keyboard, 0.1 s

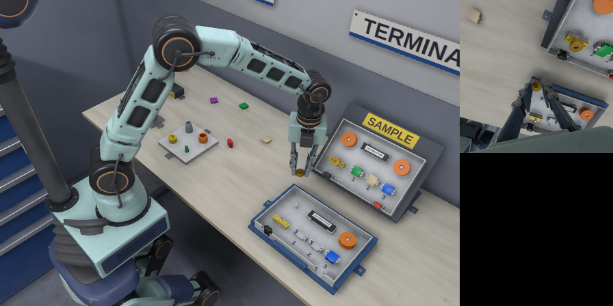R 195 807 773, 0 100 0, 99 0 -17, 24. Base. Camera 905, -1 69 72, 100 1 0

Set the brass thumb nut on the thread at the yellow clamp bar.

> a4 r1 s9 q4 x23
